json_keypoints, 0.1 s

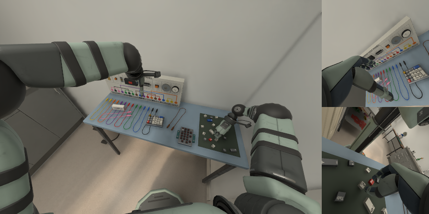R 413 -418 55, 1 1 -100, -49 87 0, 15, tips 13 20 105, 13 59 106, 6 37 62, -9 34 55. L 572 27 360, 0 0 -100, -100 0 0, 81, tips 13 10 103, 18 -89 104, 3 -89 105, -11 -90 102. Base. Camera 134 -12 685, 67 -9 -73, -13 -99 0
{"right": {"points": [412.6, -418.8, 174.9, 421.9, -433.1, 54.8, 404.7, -402.5, 55.0], "thumb": [12.9, 19.9, 104.9], "index": [12.5, 58.6, 105.7], "middle": [5.6, 36.6, 62.4], "ring": [-8.6, 33.8, 55.2]}, "left": {"points": [571.8, 26.5, 480.1, 521.2, 26.6, 360.3, 621.8, 26.7, 360.0], "thumb": [12.6, 10.3, 103.3], "index": [17.8, -89.0, 104.3], "middle": [3.4, -89.5, 105.3], "ring": [-10.6, -90.1, 102.1]}, "base": [0.0, 0.0, 0.000]}

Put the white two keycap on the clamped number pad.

{"right": {"points": [411.8, -419.8, 169.6, 421.0, -434.1, 49.5, 403.9, -403.4, 49.7], "thumb": [12.9, 19.6, 104.8], "index": [12.5, 58.4, 105.7], "middle": [5.5, 36.6, 62.5], "ring": [-8.6, 34.0, 54.6]}, "left": {"points": [571.5, 25.5, 480.4, 520.8, 25.7, 360.5, 621.4, 25.8, 360.2]}}
